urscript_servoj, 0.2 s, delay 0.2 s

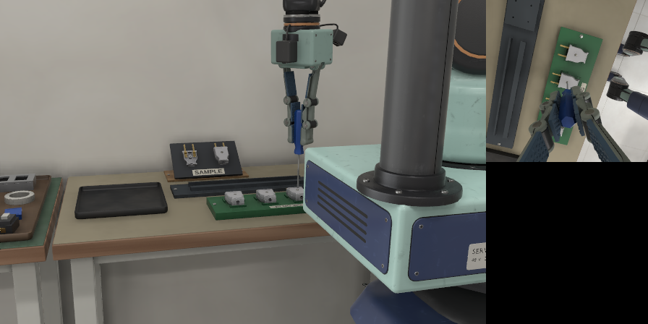R joints -63 36 -68 122 42 51 29, 421 48 989, 0 -3 -100, -86 -51 1, 16. Torso joints 409. Base. Camera -486 393 1179, 94 -24 -25, -25 -97 1
servoj([-1.1005, 0.6293, -1.1821, 2.1322, 0.7400, 0.8865, 0.5137])
rq_move(225)
set_torso([0.409])
set_base([0.000, 0.000, 0.0000])

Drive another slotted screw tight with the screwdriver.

servoj([-0.9480, 0.4701, -0.9535, 2.1438, 0.5410, 0.7660, -0.2824])
rq_move(255)
